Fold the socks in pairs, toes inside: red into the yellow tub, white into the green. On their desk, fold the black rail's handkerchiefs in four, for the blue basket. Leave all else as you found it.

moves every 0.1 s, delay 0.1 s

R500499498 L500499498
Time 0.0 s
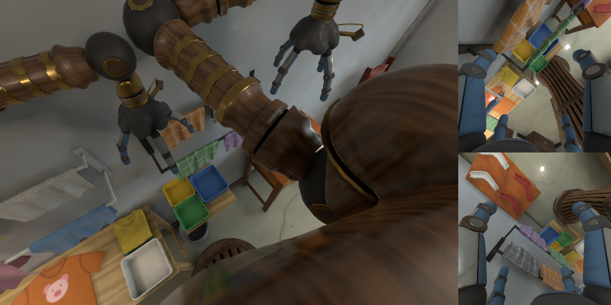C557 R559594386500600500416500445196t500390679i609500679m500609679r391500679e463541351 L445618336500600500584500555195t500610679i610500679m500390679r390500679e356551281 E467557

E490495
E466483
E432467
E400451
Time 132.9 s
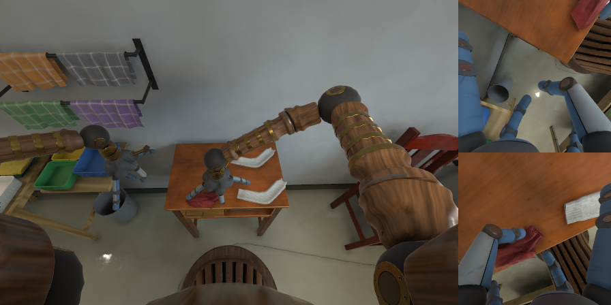C554 R486703339499600503526503403056t500463679i646500658m500538679r356500660e577586355 L395682347508600498596492472028t500524679i646500657m500476679r356500660e329562279 E500554

R496501487506496504500t500504498i499500501m500494498r498500498 L493501499
R495502487506495504500t500503500i501500500m500498500r497500497 L493501500
R495502487506494504500t500503499m500497499r497500497 L492501500
R496503487507494504500t500506498i496500503m500493497r499500499 L491501499
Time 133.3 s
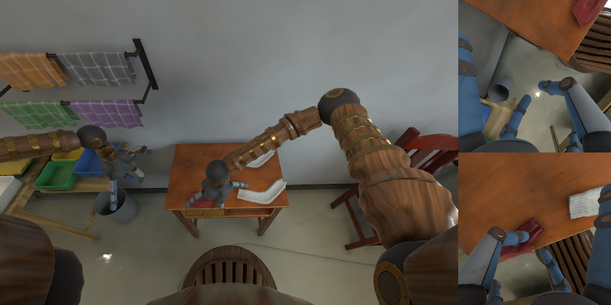C554 R484703333493599511532513406040t500471679i647500657m500530678r358500661e577588354 L392682347508600498596491472028t500524679i646500657m500476679r356500660e329562278 E500555

R496503487507494504500t500501500i499500500m500499500r496500497 L491501499
R496504488507494504500t500501500i501500499m500499500e500505499 L491501499
R495504489508494505500t500503499i502500498m500495498r499500499 L490501499
R496504490508494505500t500499501i506500495m500501501r498500498 L489501498
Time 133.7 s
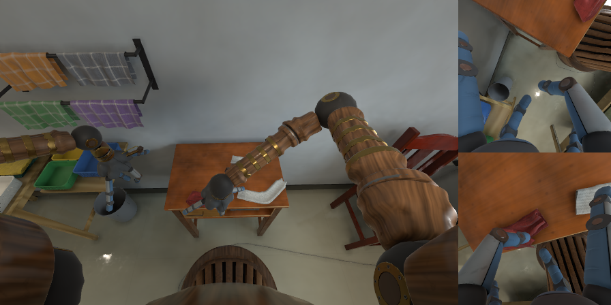C554 R483703328485597521539525412035t500473678i641500662m500527678r355500659e577590354 L389682346508600498596491472028t500524679i646500657m500476679r356500660e328561275 E500555

R496504491508494505500t500501500i505500496m500499500r500500499 L489500498
R496504493508493505500t500503499i502500498m500496499r504500503 L489500498e498501491
R496505494508493505500t500498501i503500497m500502502r499500499 L489501498e498501491
R496505496508494504500t500497501m500503502 L488501498e499496494
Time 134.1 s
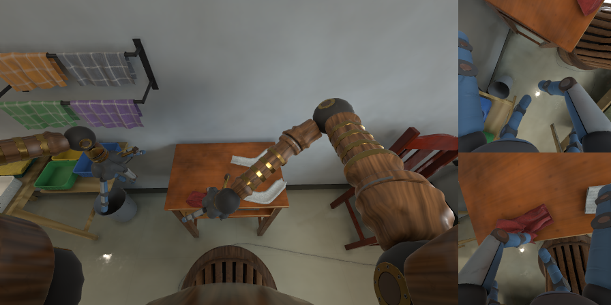C554 R481704324475592531546539420028t500476677i643500660m500524677r357500660e577595353 L384681345508600498596491472028t500524679i646500657m500476679r356500660e327560272 E500554

R497506497508494503500m500504502 L488500498e499495494
R497507499509495501500 L488500497
R496509499510496499500 L487501497
R496512499510496498500 L486500497
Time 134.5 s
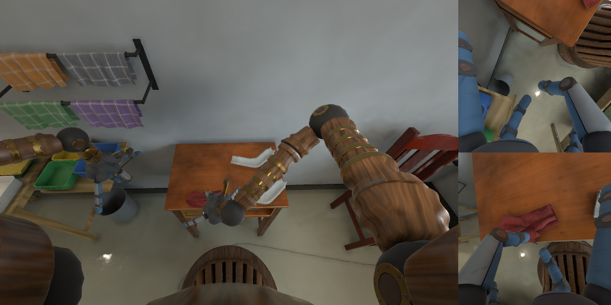C554 R479707323470586540550550430036t500472679i646500657m500528679r355500658e575600352 L379681343508600498596492472028t500524679i646500657m500476679r356500660e327559268 E500554

R496513500510496498500 L486500496
R497514500509496498500 L487500496
R497514500508496498500 L488501497
R498514500507497498500 L489501497
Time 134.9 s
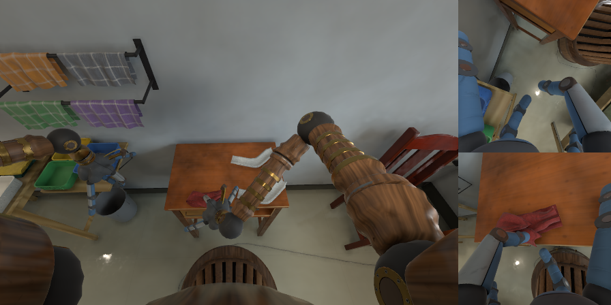C554 R478712323469581550556558441036t500472679i646500657m500528679r355500658e567606351 L374680341508600498596491472028t500524679i646500657m500476679r356500660e326558264 E500554

R499513499506498499500 L489501498
R500513500 L489501498
R499512501 L491502498
R499508501 L494502499
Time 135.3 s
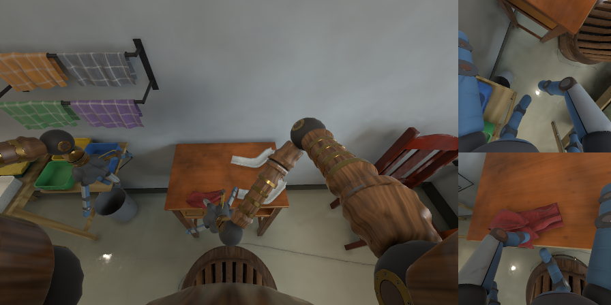C554 R478717323469577555558561447036t500472679i646500657m500528679r355500658e563611349 L370680340508600498596492472028t500524679i646500657m500476679r356500660e326557261 E500554

R499504501
hold
hold
R500501499
R500501497500500499500
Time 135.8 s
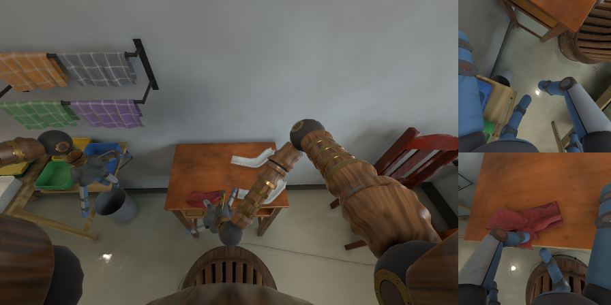C554 R478718323469577555558561447036t500472679i646500657m500528679r355500658e562612349 L369680340508600498596492472028t500524679i646500657m500476679r356500660e326557260 E500554

R500501496t500501500
R500501496
R501501495
R501501495
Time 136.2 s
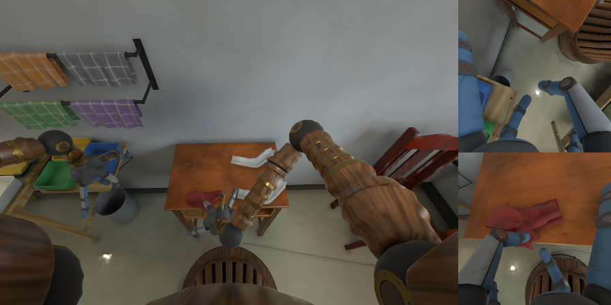C554 R478718321469578555559561447036t500472679i646500657m500528679r355500658e562612348 L369680340508600498596492472028t500524679i646500657m500476679r356500660e326557260 E500554

R500501496
R500502497
R500502498
hold
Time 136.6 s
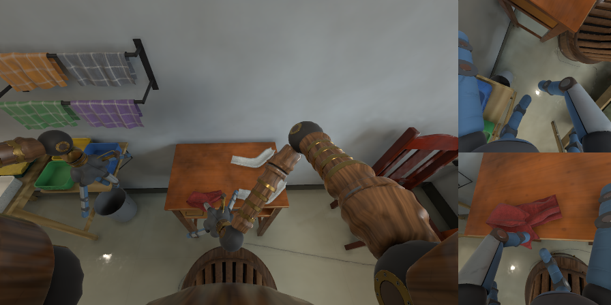C554 R479718319469578555559561447036t500473679i646500657m500528679r355500658e561613348 L369680340508600498596492472028t500524679i646500657m500476679r356500660e326557260 E500554

hold
R499501501
hold
R497500502499500499500
R495499503
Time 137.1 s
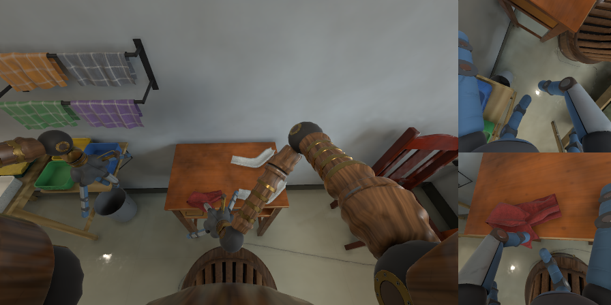C554 R479718319469578555559561447036t500473679i646500657m500528679r355500658e561614348 L369680340508600498596492472028t500524679i646500657m500476679r356500660e326557260 E500554

R494498504
R495498504
R495498504
R495498504
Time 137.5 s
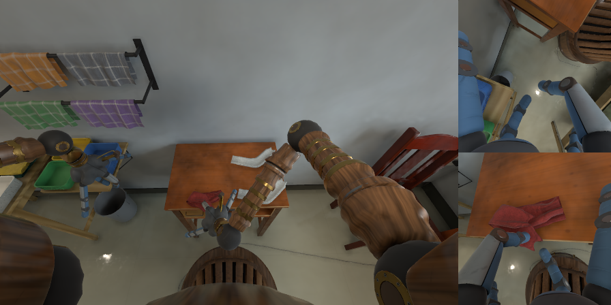C554 R477717320470578554559560446036t500473679i646500657m500528679r355500658e560612348 L369680340508600498596492472028t500524679i646500657m500476679r356500660e326557260 E500554

hold
R498501502
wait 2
Rt500503500m500497500
Rt500505500m500495500
Rt500505500m500495500
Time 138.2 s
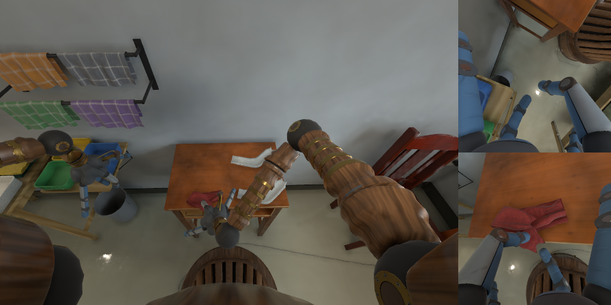C554 R476716321470578554559560446035t500473679i646500657m500527679r355500658e560612348 L369680340508600498596492472028t500524679i646500657m500476679r356500660e326557260 E500554

Rt500505500m500494500
Rt500505500m500494500
Rt500505500m500494500
Rt500505500m500494500
